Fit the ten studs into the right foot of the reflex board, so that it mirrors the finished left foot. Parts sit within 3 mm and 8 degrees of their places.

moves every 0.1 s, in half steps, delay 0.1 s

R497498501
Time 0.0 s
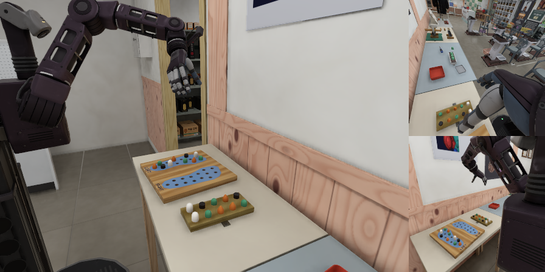C519 R493523422547588494467511406081t513490603i518589604m503590605r489590602l476588586e413472445

hold
Ri501500500r500491501l500498501
Rm501500500r500464495l502480506
Ri502500500m502500500r502446473l505455497
Rr502455456l506448474
Rl504465460
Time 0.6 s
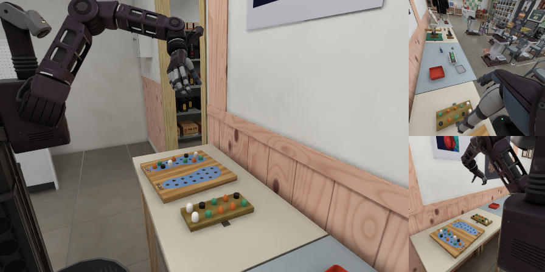C519 R493523422547588494467511406081t513490603i519589604m505590605r490544589l479556590e413472445

hold
Rl500499486
Rr500500498l501500498
R497494501r500500498l500500498
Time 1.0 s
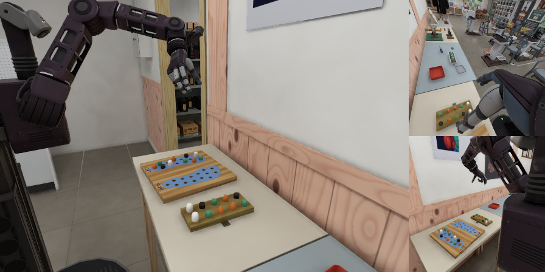C519 R493523422547588494467511406081t513489603i520589604m505590605r491533559l482532552e413472445

R497484501e500484500
R497470501r500500498e499468502
R497456503e499456502
R495446502e498454499
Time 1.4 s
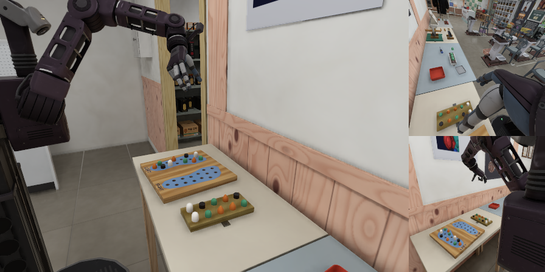C519 R493519422547588494467511406081t513489603i520589604m505590605r491533557l482532551e413469445

R497442501r500500499e499454497
R497450501e501456498
R497458501e500458500
R497458501r500501499e500458500
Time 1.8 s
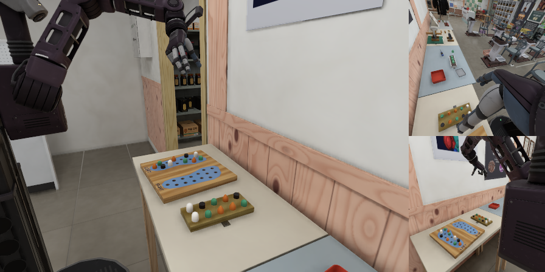C519 R493508422547588494467511406081t513489603i520589604m505590605r491533556l482532550e413459445

R497458501e500458500
R497456501e500456500
R496456500e500456500
R496458500e499458502
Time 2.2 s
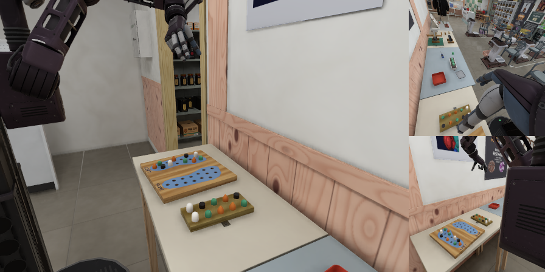C519 R493498422547588494467511406081t513489603i520589604m505590605r491534555l482532550e413448444

R497466503e501460503
R497482503e501472503
hold
hold
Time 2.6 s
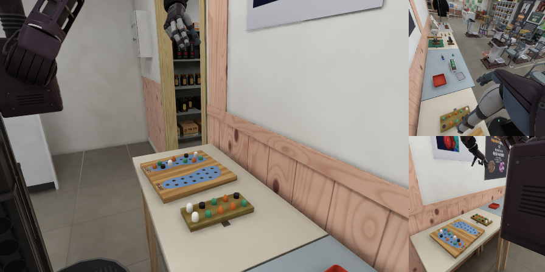C519 R493493422547588494467511406081t513489603i520589604m505590605r491534555l482532550e413442445

hold
R497496501
hold
R497498501
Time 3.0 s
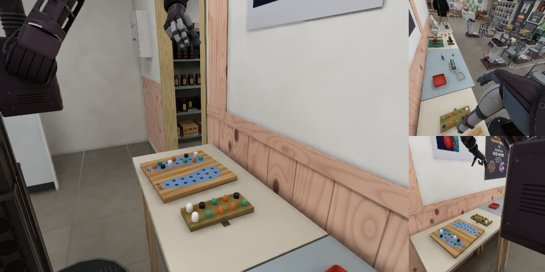C519 R493493422547588494467511406081t513489603i520589604m505590605r491534555l482532550e413442445

R501502496499500497500
R508506490498500495500
R516510480494500493500
R523514472493500491500
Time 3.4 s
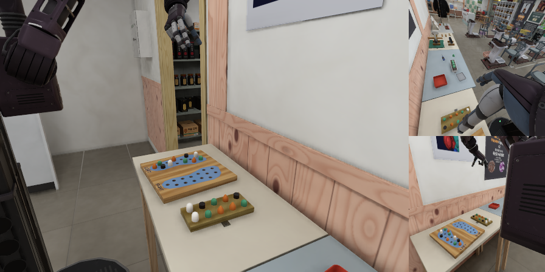C519 R495494420549587493467511406081t513489603i520589604m505590605r491534555l482532550e414443445

R528520465490500488500
R531522456488500485500
R534526449487498484500
R536528443485496484500
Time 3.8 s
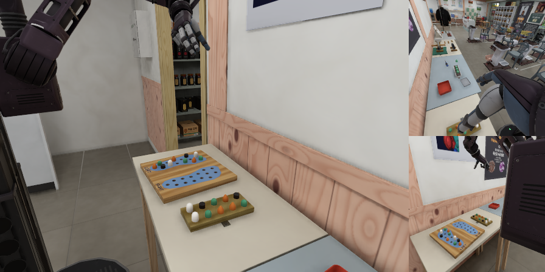C519 R501498413555583487467507406081t513489603i520589604m505590605r491534555l482532550e418445446

R536528437483494483500
R535528434481490482500
R533526433481488482500
R529526432481484482500
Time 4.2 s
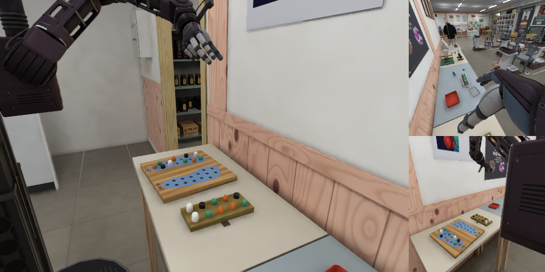C519 R510505397566572480474498404081t513489603i520589604m505590605r491534555l482532550e428453449

R523526432481482482500
R517522436483480483500
R511518442487478483500
R502510448490478481500
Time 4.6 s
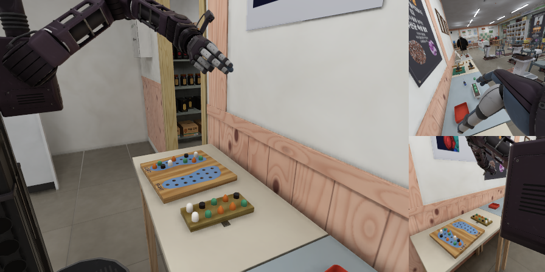C519 R516509385576563481484489402081t513489603i520589604m505590605r491534555l482532550e434462452

R496500452493478478500
R492484463494476475500e534576511
R488464474495474468500e533584508
R486442491495470462500e529588508
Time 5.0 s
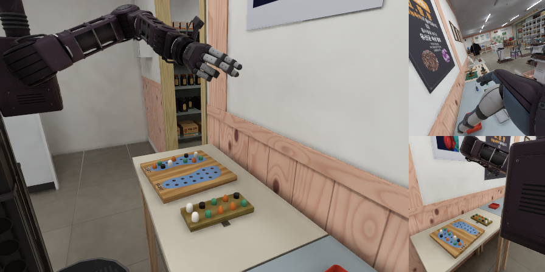C519 R516509375586550492499486401081t513489603i520589604m505590605r491534555l482532550e442477455

R487420512490464458500e527594501
R489396536476454455500e528606493
R494380562458446453500
R507378586435442457500e536632454
